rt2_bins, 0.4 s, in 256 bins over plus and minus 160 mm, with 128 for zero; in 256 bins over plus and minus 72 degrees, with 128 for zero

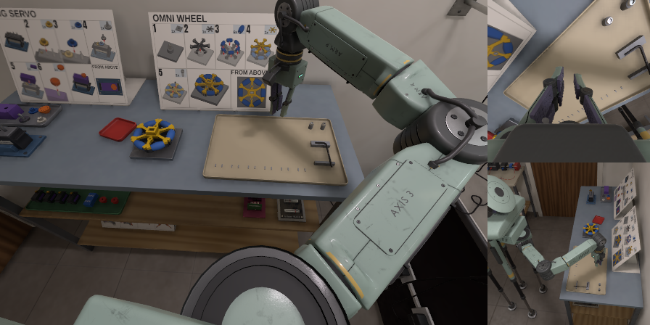R 757 20 96, 0 0 -100, -52 -85 0, 18. Base. Camera 230 16 489, 60 13 -79, 21 -98 0

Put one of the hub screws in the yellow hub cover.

0 157 53 113 128 128 150 218 128 128 128
